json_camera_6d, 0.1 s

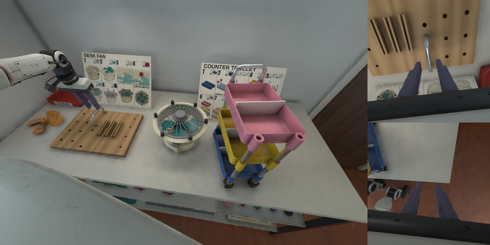R 544 38 308, 0 67 75, 98 16 -15, 32. L -469 -84 725, 2 56 83, -99 -9 9, 36. Base. Head 23 48. Camera 598, 0 -67 -74
{"right": {"position": [0.544, 0.038, 0.308], "rotation": [0.220, -0.727, 0.651, 0.975, 0.164, -0.147], "gripper": 0.032}, "left": {"position": [-0.469, -0.084, 0.725], "rotation": [-0.127, 0.821, -0.556, -0.992, -0.094, 0.088], "gripper": 0.036}, "base": [0.000, 0.000, 0.000], "head": [0.401, 0.837]}

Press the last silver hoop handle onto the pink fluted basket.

{"right": {"position": [0.544, 0.038, 0.308], "rotation": [0.220, -0.727, 0.651, 0.975, 0.164, -0.147], "gripper": 0.032}, "left": {"position": [-0.470, -0.075, 0.737], "rotation": [-0.127, 0.821, -0.556, -0.992, -0.094, 0.088], "gripper": 0.036}, "base": [0.000, 0.000, 0.000], "head": [0.400, 0.837]}
